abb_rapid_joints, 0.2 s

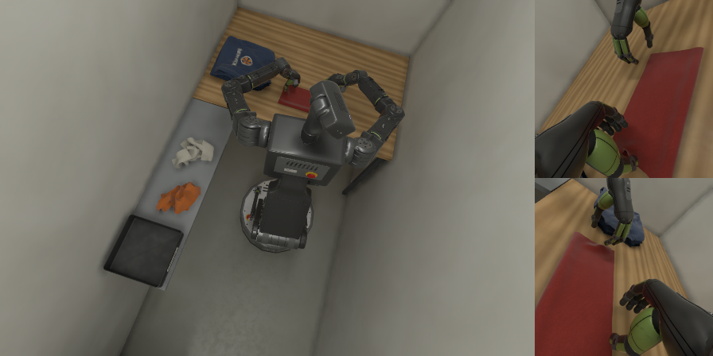R joints 72 34 -86 67 99 -46 -34, 597 -144 78, 0 0 -100, 53 85 0, 48, tips 15 15 124, 21 78 126, 4 78 126, -13 79 121, -28 81 109. L joints 62 28 -71 79 64 -59 4, 565 84 80, -8 7 -99, -72 69 11, 48, tips 15 -16 125, 21 -78 126, 4 -78 125, -13 -79 122, -28 -81 109. Torso joints 445. Base. Camera -518 124 1412, 36 -1 -93, 18 -98 7
T_ROB_R: MoveAbsJ [72.0,34.0,-86.4,66.6,98.8,-45.6,-34.4], vmax, fine, tool0;
T_ROB_R: g_MoveTo 47.5;
T_ROB_R: Set_thumb [14.6,15.5,124.4];
T_ROB_R: Set_index [21.3,78.1,125.7];
T_ROB_R: Set_middle [3.9,77.9,125.7];
T_ROB_R: Set_ring [-12.9,79.1,121.3];
T_ROB_R: Set_little [-27.8,80.5,109.3];
T_ROB_L: MoveAbsJ [62.4,28.3,-71.0,79.0,63.8,-59.3,3.5], vmax, fine, tool0;
T_ROB_L: g_MoveTo 47.5;
T_ROB_L: Set_thumb [15.1,-15.5,124.6];
T_ROB_L: Set_index [20.8,-77.8,125.9];
T_ROB_L: Set_middle [4.1,-78.3,125.4];
T_ROB_L: Set_ring [-12.7,-79.0,121.8];
T_ROB_L: Set_little [-27.7,-81.0,109.2];
Set_torso [444.7];
Set_base [0.0,0.0,0.0];

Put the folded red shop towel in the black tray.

T_ROB_R: MoveAbsJ [71.8,32.4,-85.3,64.5,100.6,-47.5,-38.8], vmax, fine, tool0;
T_ROB_R: g_MoveTo 47.8;
T_ROB_R: Set_thumb [14.7,15.4,124.8];
T_ROB_R: Set_index [21.3,78.2,125.7];
T_ROB_R: Set_middle [3.9,78.0,125.7];
T_ROB_R: Set_ring [-12.8,79.2,121.3];
T_ROB_R: Set_little [-27.7,80.7,109.3];
T_ROB_L: MoveAbsJ [61.6,29.2,-70.4,80.8,66.4,-58.3,-2.9], vmax, fine, tool0;
T_ROB_L: g_MoveTo 47.9;
T_ROB_L: Set_thumb [15.2,-15.3,124.6];
T_ROB_L: Set_index [20.7,-77.9,125.9];
T_ROB_L: Set_middle [4.2,-78.7,125.3];
T_ROB_L: Set_ring [-12.6,-78.5,121.8];
T_ROB_L: Set_little [-27.5,-80.6,109.0];
